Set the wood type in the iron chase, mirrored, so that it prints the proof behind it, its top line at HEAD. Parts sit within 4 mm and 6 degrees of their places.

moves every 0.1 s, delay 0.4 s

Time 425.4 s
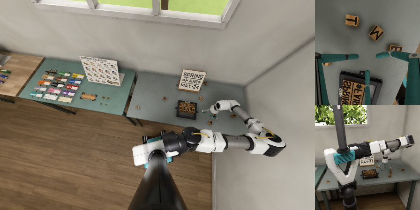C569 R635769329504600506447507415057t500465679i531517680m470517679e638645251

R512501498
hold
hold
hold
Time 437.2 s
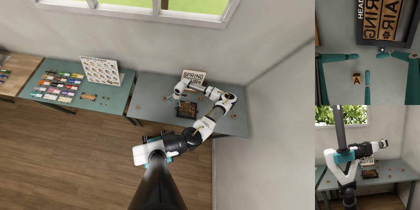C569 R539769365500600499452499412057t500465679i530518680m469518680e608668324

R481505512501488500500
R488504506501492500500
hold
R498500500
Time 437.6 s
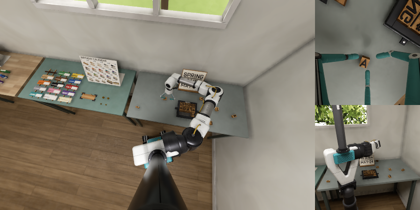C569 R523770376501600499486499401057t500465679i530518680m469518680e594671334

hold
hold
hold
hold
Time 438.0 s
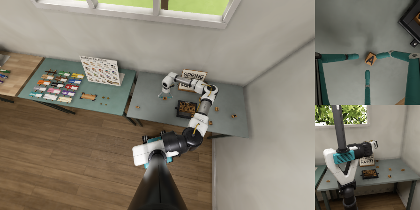C569 R519772379501600500496500400057t500465679i530518680m469518680e591672336

hold
R499507499500500501500
R499516499
R499521499
R499520499
R500515499e497505500
R500510499t500503493i498498493m503498493
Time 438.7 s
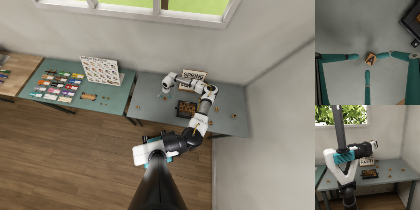C569 R519773379500600500496500400057t500465679i530518680m469518680e591673336

R499504499t500508488i493496488m508496488
R499502498t500501499i498499499m502499499
Rt500502500i496498500m503498500
Rt500502501m503498501
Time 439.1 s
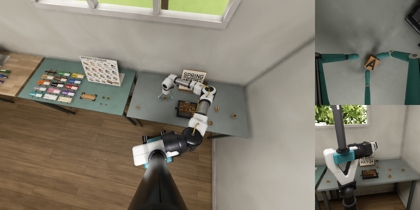C569 R519781379500600500496500400057t500465679i530518679m470518679e590675336

R499499499t500504497i495497497m505497497
hold
Rt500501499i495498498
hold
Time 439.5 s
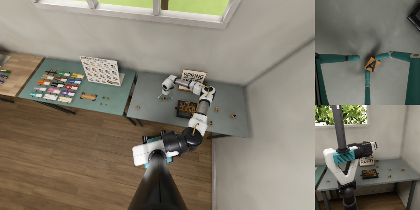C569 R519782379500600500496500400047t500470673i526515674m474515674e589676336

hold
hold
R499496499
R499492499
R499483499
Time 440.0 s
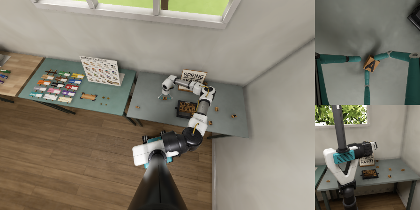C569 R519782379500600500496500400043t500474671i525513673m474513673e589676336

R501476498
R505472494500497500500
R512473488500492500500
R522478479500484500500
R532485471499478500500
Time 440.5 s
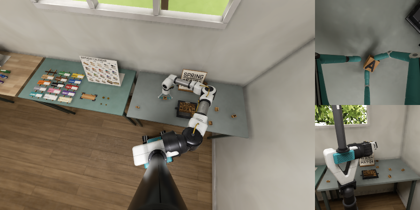C569 R519778379500600500496500400043t500474671i525513673m474513673e591674336

R542493462499472500500
R549497456499467500500
R553498453499464499500
R554498451499463499500
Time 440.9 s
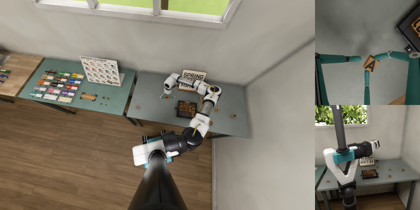C569 R526770373499600500512500401043t500474671i525513673m474513673e600669331

R554499451499463499500
R553499451499463499500
R553499452499463500500
R552499453499463499500
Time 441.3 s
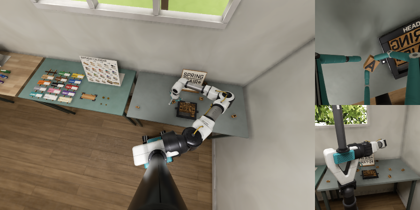C569 R544769358500600500552500415043t500474671i525513673m474513673e616666316

R549503456499466499500
R543506460500470499500
R534509468500476500500
R526508475499481500500
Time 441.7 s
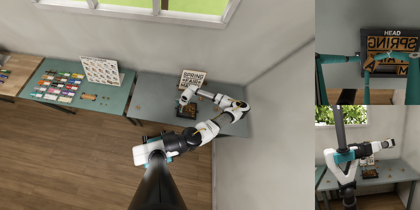C569 R563769341501600499584499446043t500474671i525513673m474513673e629660295

R517506484499488500500
R510504491500493499500
R504501495
hold
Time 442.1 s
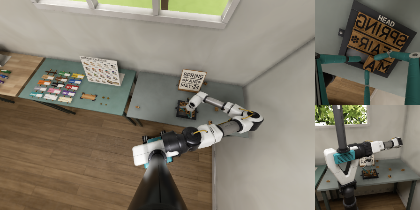C569 R577772330501600500597499476043t500474671i525513673m474513673e635656280

R499499498500499500500
hold
hold
hold
